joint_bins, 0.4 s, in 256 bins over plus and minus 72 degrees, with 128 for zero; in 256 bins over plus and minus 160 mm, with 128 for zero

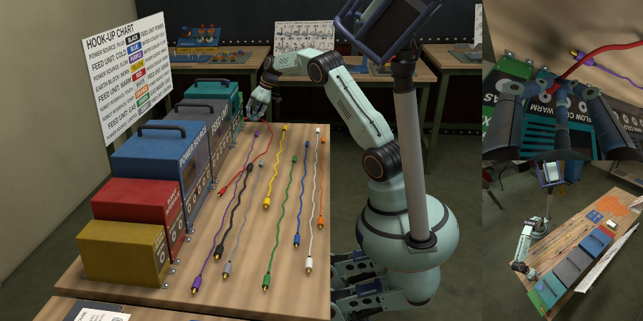R joints 51 31 66 36 67 -150, 492 -417 78, 41 12 -90, 0 99 13, 7, tips 0 -25 145, 5 1 147, -5 1 147. Torso joints 82. Base. Camera 200 1225 719, 19 -87 -46, -98 -18 -5

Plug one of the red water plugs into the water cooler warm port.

126 132 120 127 131 131 41 128 128 128 128 128 128 128 128 128 128 128 128 128
